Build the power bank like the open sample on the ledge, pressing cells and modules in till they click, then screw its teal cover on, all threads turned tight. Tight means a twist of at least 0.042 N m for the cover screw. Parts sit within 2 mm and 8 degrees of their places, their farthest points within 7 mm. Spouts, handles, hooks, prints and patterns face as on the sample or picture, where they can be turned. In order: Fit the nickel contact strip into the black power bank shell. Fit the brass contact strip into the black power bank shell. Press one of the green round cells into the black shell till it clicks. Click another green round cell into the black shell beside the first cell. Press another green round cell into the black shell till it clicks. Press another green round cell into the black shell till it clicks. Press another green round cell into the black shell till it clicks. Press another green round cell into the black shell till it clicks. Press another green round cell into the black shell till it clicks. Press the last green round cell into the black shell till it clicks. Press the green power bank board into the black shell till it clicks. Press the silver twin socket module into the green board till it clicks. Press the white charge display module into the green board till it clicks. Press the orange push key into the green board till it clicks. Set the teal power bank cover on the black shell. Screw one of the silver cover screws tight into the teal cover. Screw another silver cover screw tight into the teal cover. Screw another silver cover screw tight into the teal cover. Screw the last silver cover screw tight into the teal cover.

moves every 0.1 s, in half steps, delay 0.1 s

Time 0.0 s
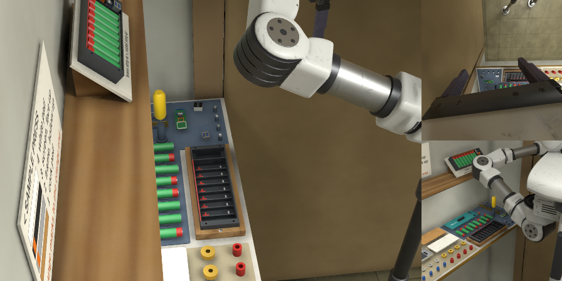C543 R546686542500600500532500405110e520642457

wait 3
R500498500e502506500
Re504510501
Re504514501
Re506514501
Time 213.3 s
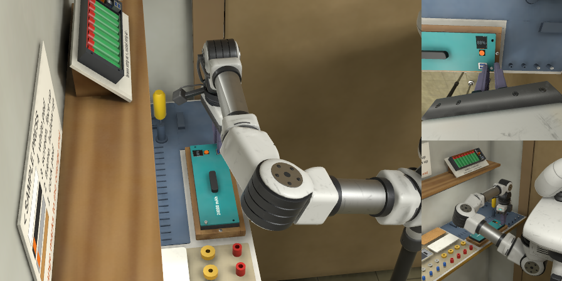C543 R503745514500600499444501583012e524688427

R500500500500388500500
R500500500500404500500
R502500500500442500500
R500500500500478500500
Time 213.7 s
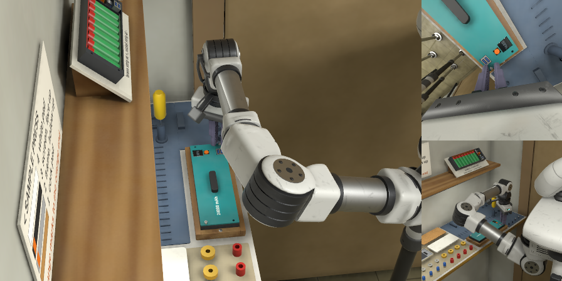C543 R503745514500600500403500523006e525685427

hold
hold
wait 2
R500500500500538500500
R500500500500576500500
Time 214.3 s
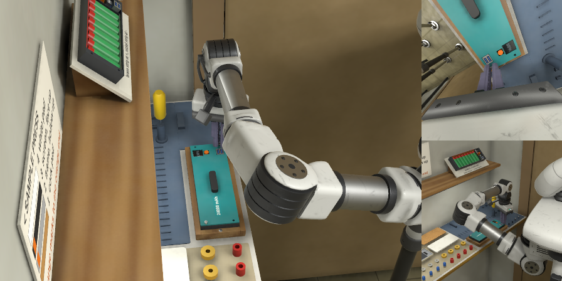C543 R503745514500600499402500521005e524686427

R500500500500604500500e486538498
R500500500500616500500
R500500500500624500500
R500500500500624500500
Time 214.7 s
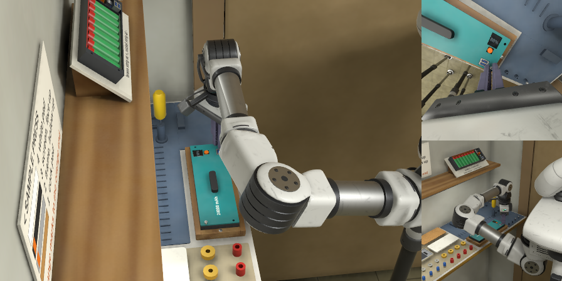C543 R503745514500600499444500583005e522693427

R500500500500624500500
R498500500500626500500e489536505
R498500500500626500500
R498500500500624500500
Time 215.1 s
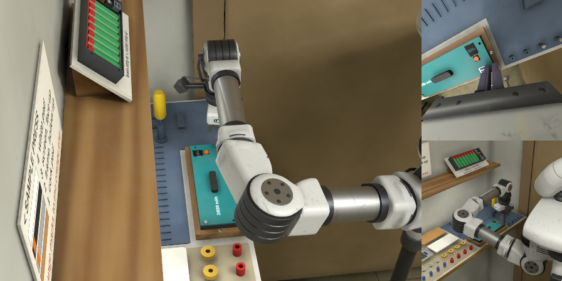C543 R503745514500600499531501595005e520700427

R500500500500624500500e498510502
R500500502500624500500e502492500
R500500500500624500500
R500500500500626500500
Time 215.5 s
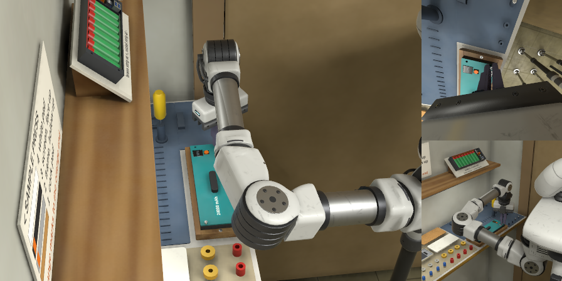C543 R503745514500600499593500536005e520701427

R500500500500626500500e500498500
R500500500500624500500
R500500500500624500500
R500500500500626500500e502492500
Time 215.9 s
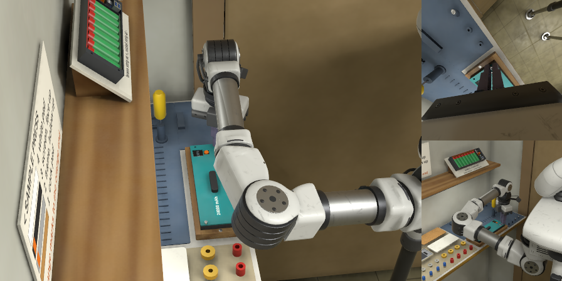C543 R503745514500600499587500450005e519702427

R500500500500626500500
R500500500500624500500
R500500500500624500500e500500502
R500500500500624500500e504484499
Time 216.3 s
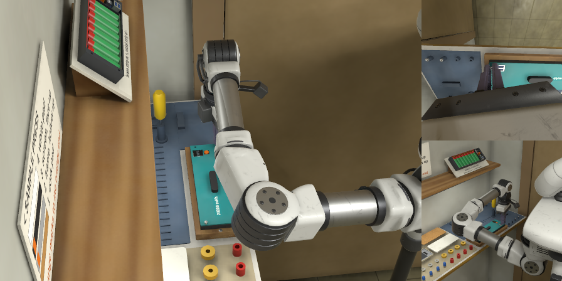C543 R503745514500600500515500401005e519702427

R500500500500626500500
R500500500500624500500
R500500500500612500500
R500500500500594502510
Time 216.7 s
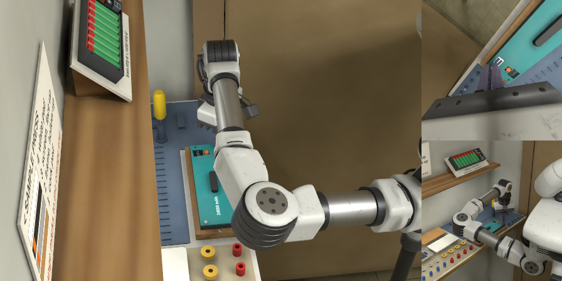C543 R503745514500600500433500426005e519704427

R500500500500558502507
hold
hold
hold
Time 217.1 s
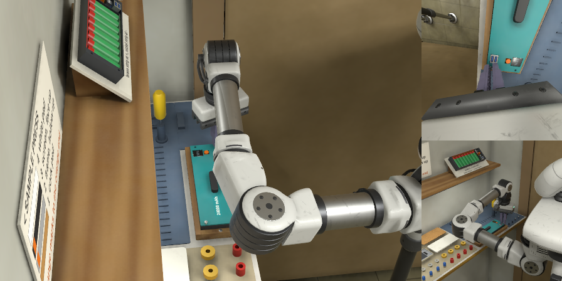C543 R503745514500600500411500454012e519705428

hold
R500500500500494500500
R500500500500464500500
R498500500500426500500
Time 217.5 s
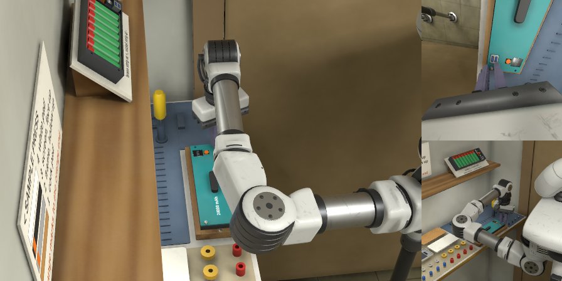C543 R503745514500600500417499445012e519704428

R498500500500398498500
R500500500500384498500
R500500500500376500500
R502500500500374500500
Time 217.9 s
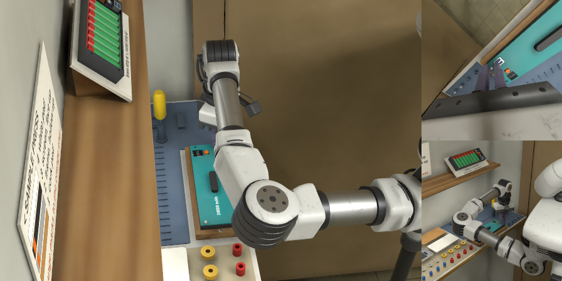C543 R503745514500600499481499402012e520699427

R502500500500376500500
R500500500500376500500
R500498500500376500500
R500500500502376500500
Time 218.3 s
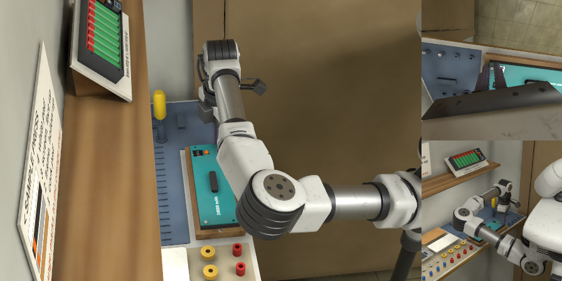C543 R503745514500600499565499424012e522693427

R500500500502376500500
R500500500500374500500e506482499
R500500500500374500500e500496502
R500500500500376500500
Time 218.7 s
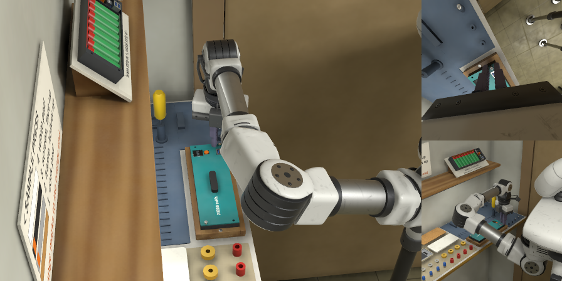C543 R503745514500600499600500504012e523689427

R500500500500376500500e500502500
R500498500500374500500
R500502500500374500500e498508500
R500498500500376500500e498504500
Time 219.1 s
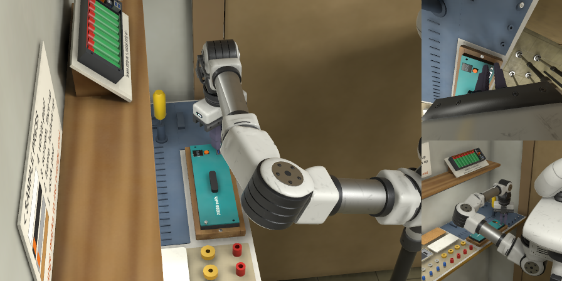C543 R503745514500600499559501580012e524688427

R500500502500376500500e498504498
R498500500500376500500e498504500
R500500500500374500500e502496500
R500500500500374500500e498504500
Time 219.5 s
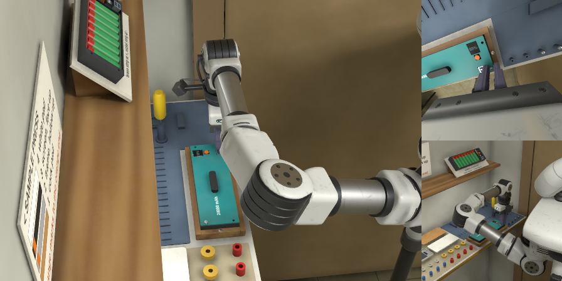C543 R503745514500600500475500597012e523689427

R500500500500376500500
R500502500500378500500e508480501
R500500500500388500500e502496502
R500500500500404500500e498506500
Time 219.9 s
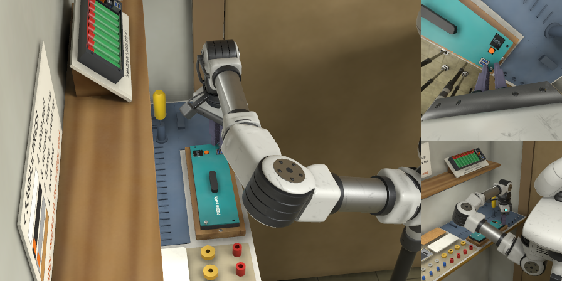C543 R503745514500600500410500544012e524687427

R500500500500442500500
R500500500500478500500
hold
hold
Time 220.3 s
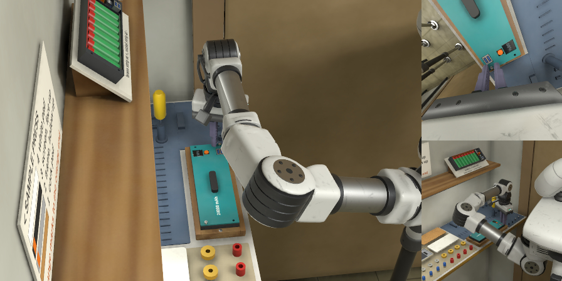C543 R503745514500600500402500519012e524687427

R500500500500500500488
hold
hold
hold
hold
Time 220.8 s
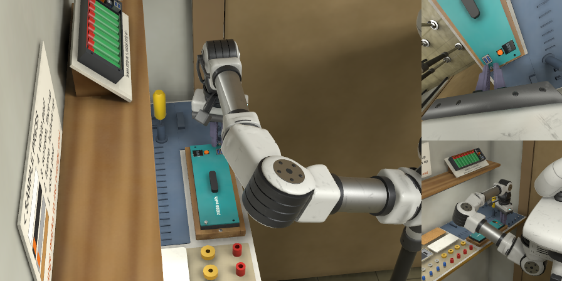C543 R503745514500600500402500519006e524687427

hold
R500500500500520500500
R500500500500552500500
R500500500500584500500e490530499
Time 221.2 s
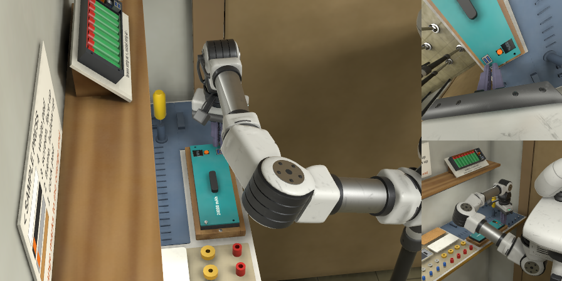C543 R503745514500600500406500535005e523688427

R498500500500604500500
R498500500500612500500
R498500500500616502500
R498500500500616502500
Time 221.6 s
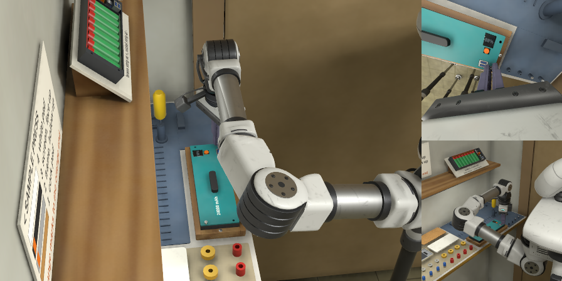C543 R503745514500600499458501591005e521695427

R498500500500616500500e490534503
R498500500500616500500
R498500500500616500500
R498500500500616502500
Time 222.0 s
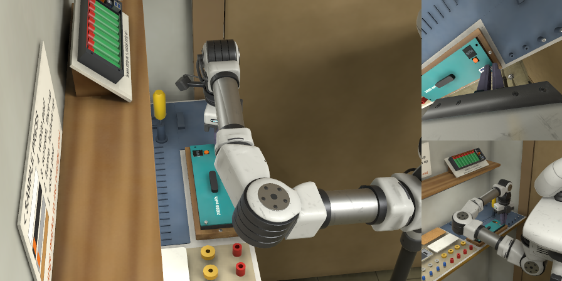C543 R503745514500600499539501592005e520701427

R498500502500616500500e500498500
R498500502500616500500
R498500502500616500500
R498500500502618500500e502494500
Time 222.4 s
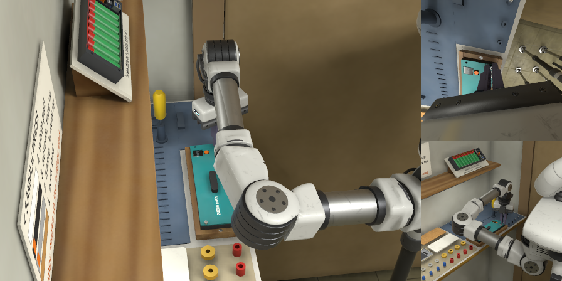C543 R503745514500600499595500533005e519702428

R500500500502618500500e504486497
R500500500500616500500
R500500500500616500500
R500500502500616500500e502492500
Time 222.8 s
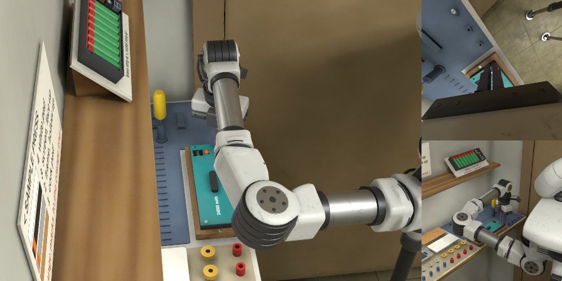C543 R503745514500600499587500452005e519702427

R500500500500616500500
R500500500500616500500
R500500500500618500500e498506502
R500500500500618500500e502488500
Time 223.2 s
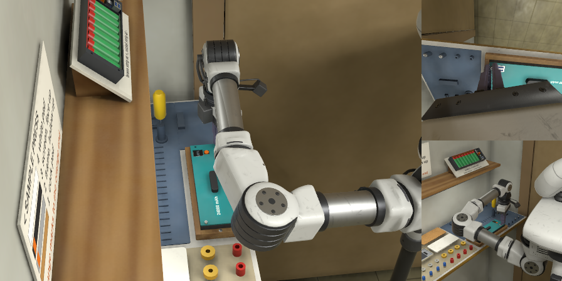C543 R503745514500600500523500403005e519702427

R500500500500618502500
R500500500500612500500
R500500500500600500500e500500502
R500500500500572500510e506474499
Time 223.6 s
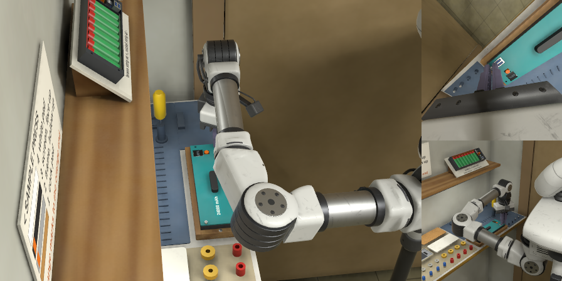C543 R503745514500600500447500415005e519702427

R500500500500536502507
hold
hold
hold
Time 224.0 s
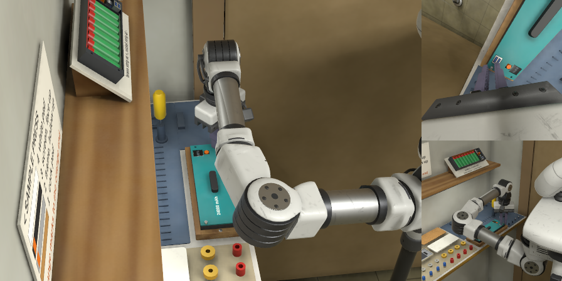C543 R503745514500600500434500424015e520699427

hold
hold
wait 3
R499490504500494500504
R501480510500484500500
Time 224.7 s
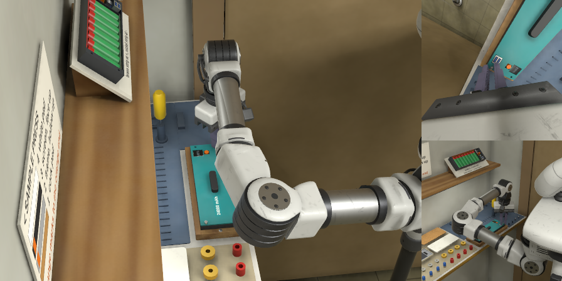C543 R503745515500600500436500423012e520699427

R499478526500464500500
R499486542500442500500
R497498556500426498500
R498506564500416500500
